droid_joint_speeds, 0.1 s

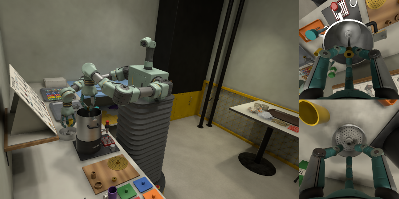R joints 69 35 -77 85 -142 108 114, 549 -209 858, 0 0 -100, 16 99 0, 33, tips 0 -25 146, 21 12 146, -21 12 147. L joints 92 12 -76 93 -137 133 123, 478 7 1072, 0 2 -100, -1 100 2, 19, tips 0 16 146, 15 -9 146, -16 -9 146. Torso joints 397. Base. Camera 909 1035 1573, -63 -69 -35, -77 63 12

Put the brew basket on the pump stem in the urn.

[-0.21, -0.04, 0.01, -0.15, -0.06, -0.23, 0.01, 0.84, 0.000, -0.037, 0.020, 0.042, 0.019, 0.019, -0.043, 0.033, 0.019, -0.11, 0.01, -0.02, 0.04, -0.05, -0.07, 0.05, 0.97, 0.000, 0.000, 0.000, 0.000, 0.000, 0.000, 0.009, -0.008, 0.000, 0.000, 0.000, 0.000, 0.00]
